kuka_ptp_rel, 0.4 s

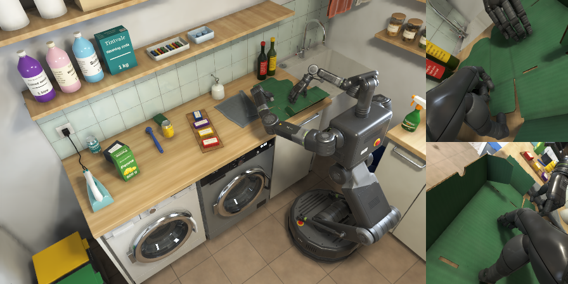R joints 68 33 -50 72 94 -86 -59, 548 -156 15, 2 3 -100, 0 100 3, 96, tips 16 -10 122, 21 106 124, 4 106 125, -13 107 122, -28 104 102. L joints 83 15 -72 45 104 -63 -56, 649 44 13, 9 -8 -99, -23 97 -10, 32, tips 16 -14 108, 16 -78 107, 6 -44 74, -10 -40 66, -21 -39 59. Torso joints 264. Base. Camera -590 1220 1401, 61 -35 -72, -56 -82 -8

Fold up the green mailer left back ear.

R: PTP_REL {A1 -0.01, A2 -0.07, A3 -0.03, A4 -0.19, A5 -0.01, A6 0.01, A7 -0.12}
L: PTP_REL {A1 3.48, A2 -2.04, A3 -1.49, A4 -0.76, A5 1.14, A6 -0.83, A7 2.77}
L: GRIP(28.0)
L: SET_thumb({thumb_x 0.0, thumb_y -2.2, thumb_z -0.6})
